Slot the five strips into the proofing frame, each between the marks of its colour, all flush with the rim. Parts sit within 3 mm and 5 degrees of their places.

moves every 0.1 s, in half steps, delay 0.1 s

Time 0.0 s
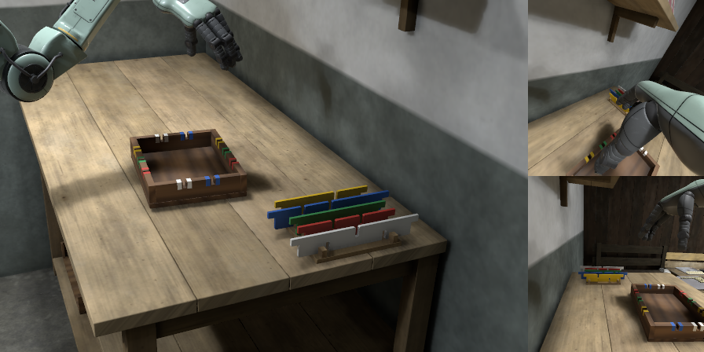C526 R473596605527595517574490434115t519487648i527625649m505626650r484626645e382598564

hold
B505500500
B516500500
B529500500
B535500500
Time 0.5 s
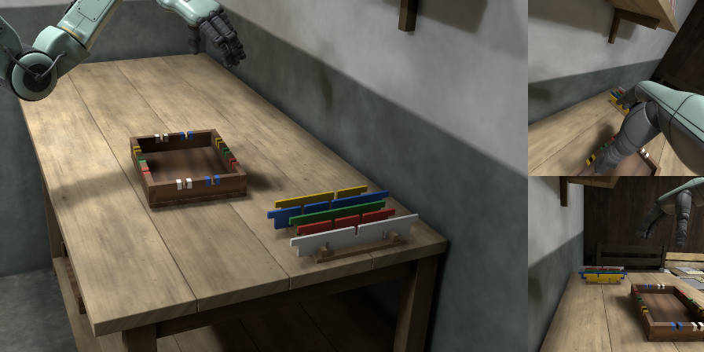C526 R476596606528595517574490434115t519487648i527625649m505626650r484626645e385598565

B532500500
B521500500
hold
hold
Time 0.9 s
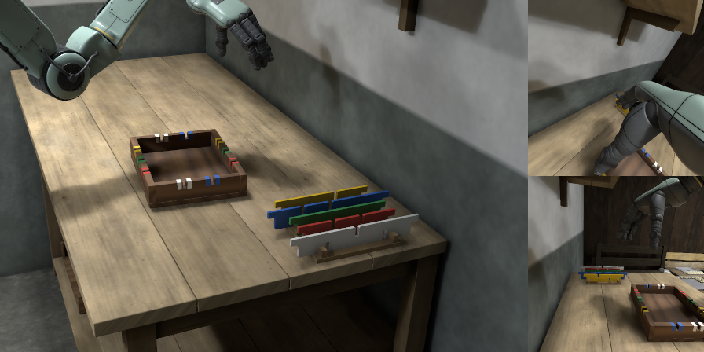C526 R490597610527595517574491434115t519487648i527625649m505626650r484626645e398598568

hold
hold
hold
hold
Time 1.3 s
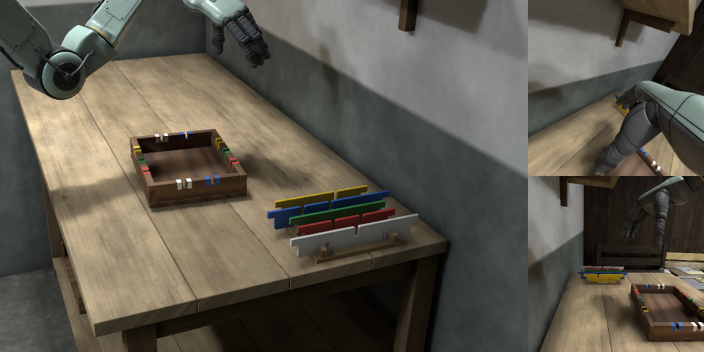C526 R488596609527595517574490434115t519487648i527625649m505626650r484626645e398598568

hold
hold
hold
hold
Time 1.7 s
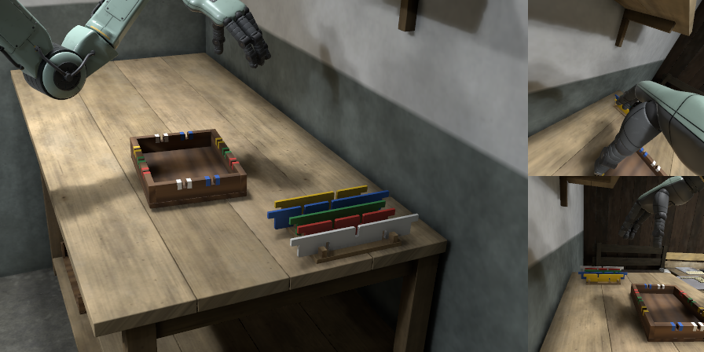C526 R488596609527595517574490434115t519487648i527625649m505626650r484626645e398598568

Rm500499500
Ri498500500m500486501r500492501
Ri495500500m501449484r500462497
Ri493500499m502432456r502428468
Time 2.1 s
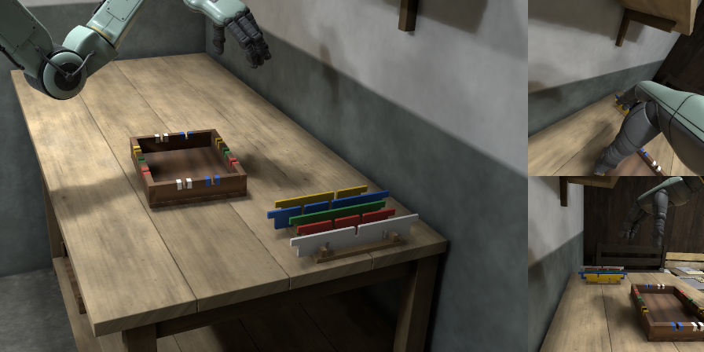C526 R488596609527595517574490434115t519487648i526625649m505617650r484621646e398598568

Rm502446447r502435444
Rm502477460r504464440
Rr502492464
Rm501498492
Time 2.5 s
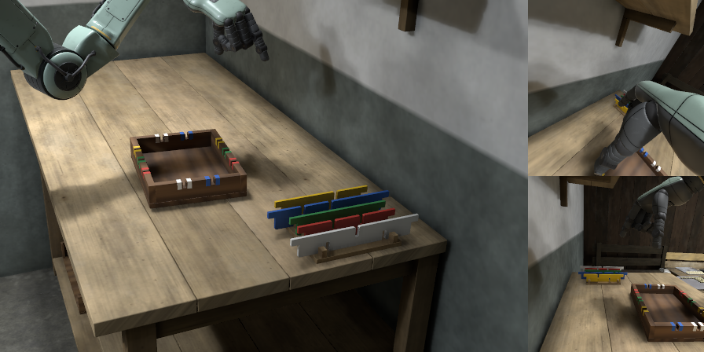C526 R488596609527595517574490434083t520487647i520625648m508553596r486549587e398598568

Rm500500494r500499496
Rm500500496
R501500498t500501501i499493502r500500499
R508506486501500498500t500504501i499489502
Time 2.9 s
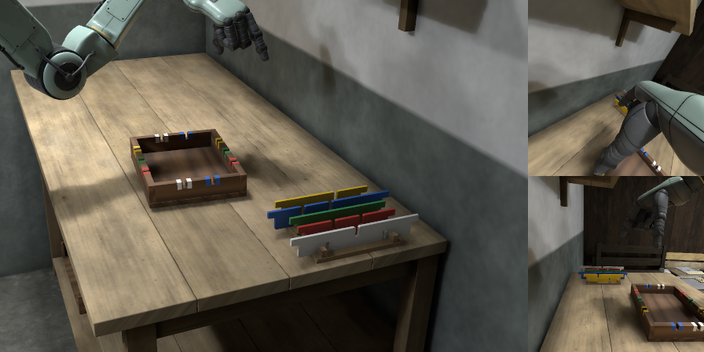C526 R488596609527595517574490434083t520487647i520625648m508553590r487548580e398598568

R519514467502502494500t500508501i500487501
R535524443505508481500t500510501i500488500
R545534423509514465500t500510501i500490500
R550542410514518454500i500490500
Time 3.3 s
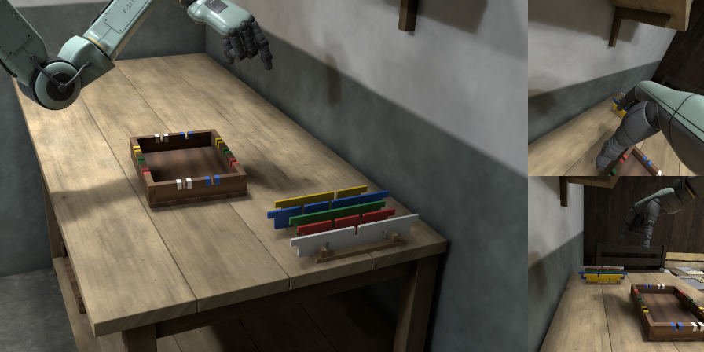C526 R494600600537591518570485430067t520495648i520609650m508553590r487548580e396601563

R552546404518522447500t500506499i500489500
R553548403520522448500t500503498i500489500
R555548403520520454500t500506499i500489500
R559546405519520469500t500508500i500489500
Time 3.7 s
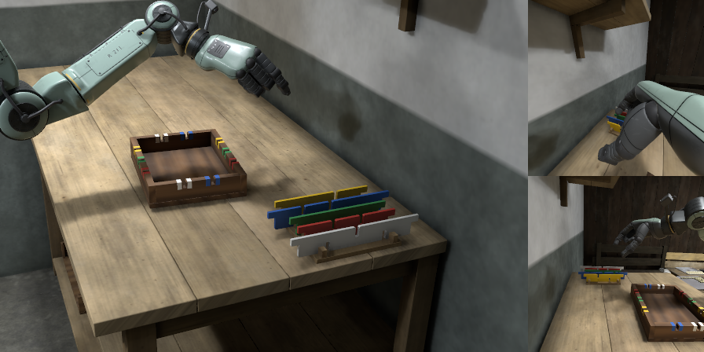C526 R507609579569569521551473418052t520503649i519596650m508553590r487548580e384611547

R561544404518518481500t500510500i501489500
R563542404517516496500t500511500i501488500
R564542403513516511500t500511500i501488500
R567538406509518525500t500511500i501488500
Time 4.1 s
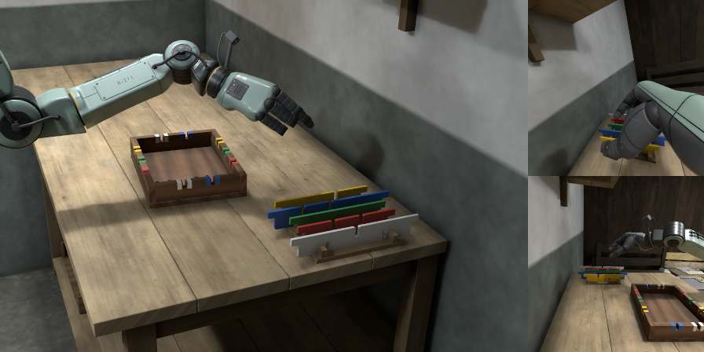C526 R521619558578560520538481409033t520515649i520582650m508553590r487548580e385612540

R569538407505518536500t500511500i500495500
R563536415503518542500t500511500i500496500
R555534425500516543500t500511500
R550532433498514542500t500511500
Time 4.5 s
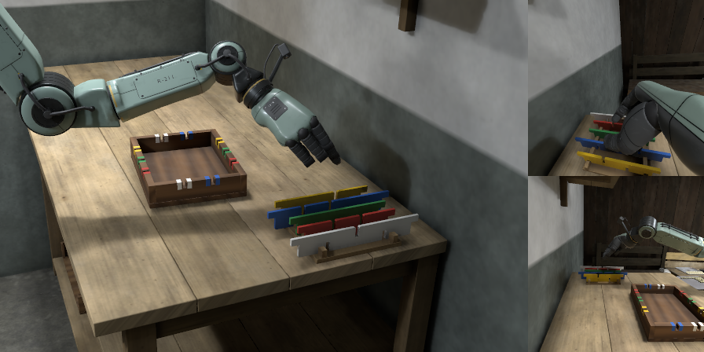C526 R535628539561578513529493405016t520528649i521574650m508553590r487548580e403604539

R545536440498512533500t500502500i500498500
R539540444499508525500t500507498i501491498m500500498r500500498
R527538459499504514500t500502500i500500499m499500500r499500500
R516530474500502506500t500505500i500502500m500500501r500500501
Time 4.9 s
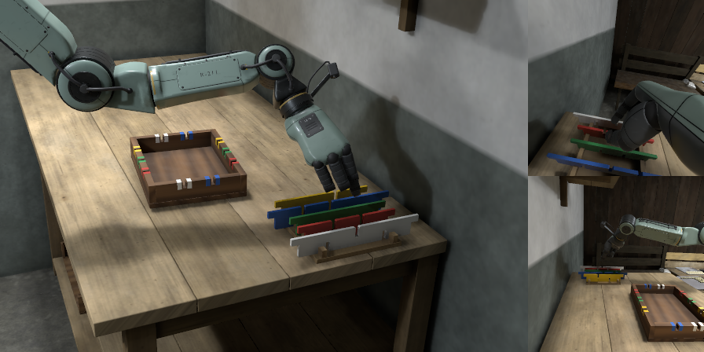C526 R544637525543590509523499403005t520536648i522568649m508553589r487548579e422591537

R506518490m500500501r500500501
Rt500504498i500496499m500500499r500500499
Rt499500500i500501500m500500499r500500499
Rt499500500r500500501
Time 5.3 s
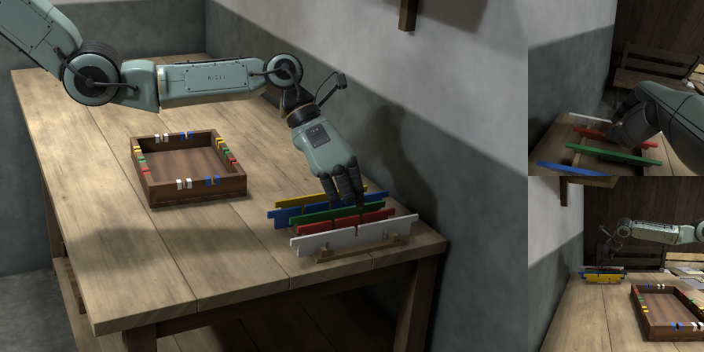C526 R545640523541591509523499403002t520541648i522569649m508553589r486548579e425588536

R500502500m500500501r500500501
R501514503
R502530507
R500540506500498500500
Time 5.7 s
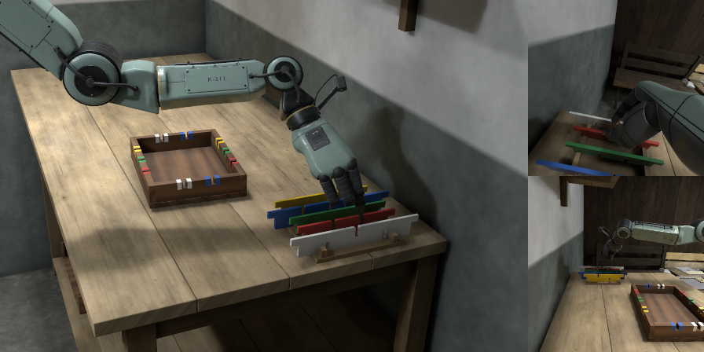C526 R545643524541591509523499403004t519539648i522572650m508553590r486548580e425588536

R499540504
R499534502
R500524500
R500514500
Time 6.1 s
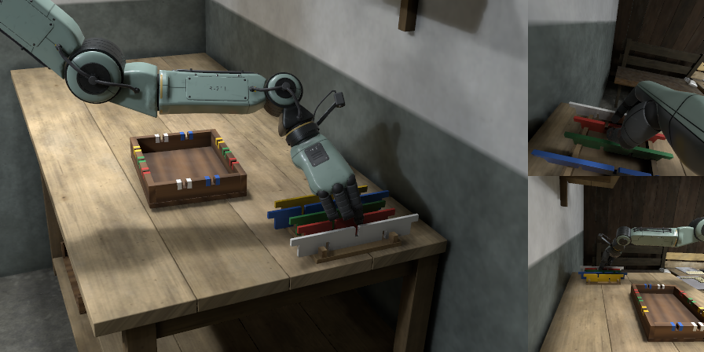C526 R545651525541591509524499403004t519539648i522572650m508553590r486548580e426587537

hold
hold
hold
Rt500504500i500497500
Rt500505500
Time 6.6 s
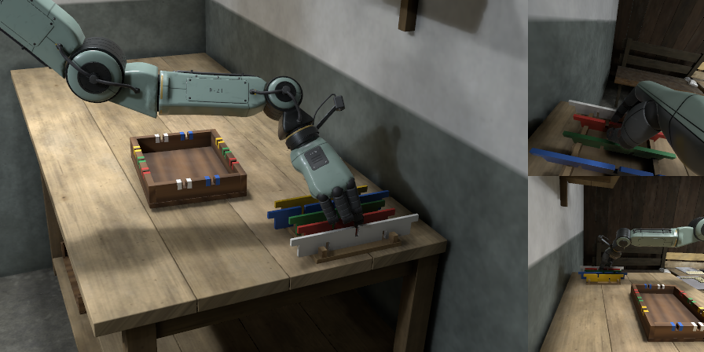C526 R545652525541591509524499403004t519540648i522572650m508553590r486548580e427587537

hold
Rt500504500i500497500
Rt500504500i500497500
Ri500497500
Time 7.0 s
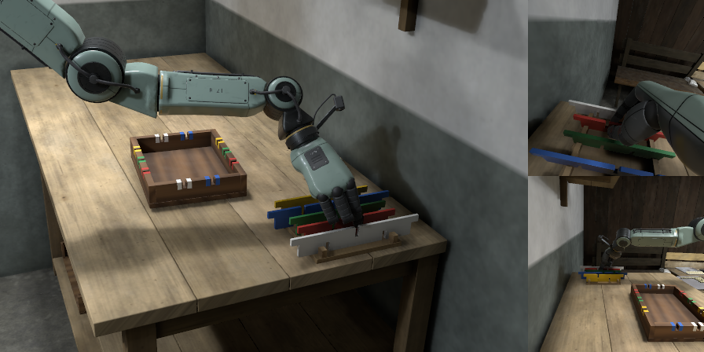C526 R545652525541591509524499403000t519545648i522569650m508553590r486548580e427587537

Rt501500500i500500499
Rt501503499i501496499m500500498r500500499
Rt501507497i501493497m500499496r500500496
R500498500t501509497i502491498
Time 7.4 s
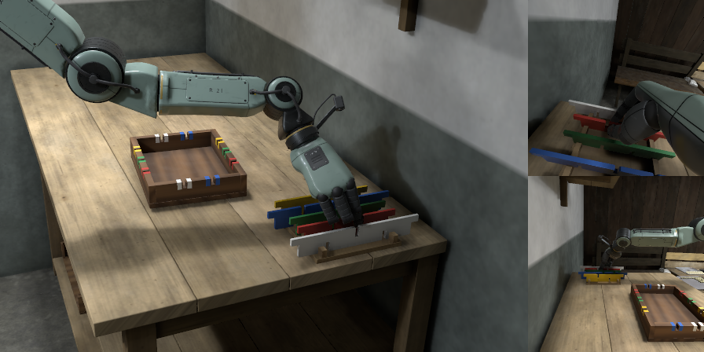C526 R545652525541591509524499403000t520546649i522568650m508553589r486548580e427587537

R500486500i501492497m500500496r500500496
R498470499t501509497m500500496r500500497
R489448506i501492497m500500496r500500497
R477432515m500500496r500500497
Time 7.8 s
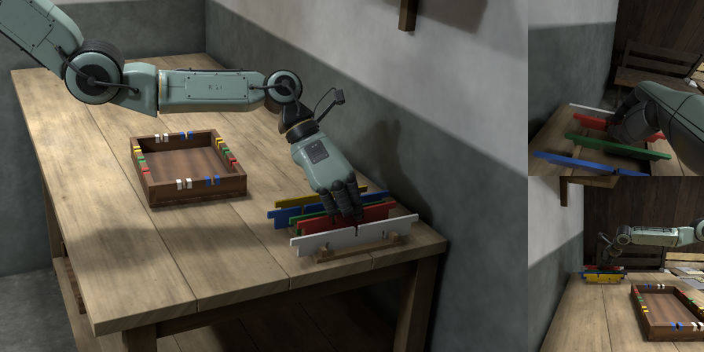C526 R545647525541591509523499403000t520546648i522567649m508552584r486548575e426588537

R457438528m500500496r500501497
R436460544
R421480555m500500496r500501497
R410492561
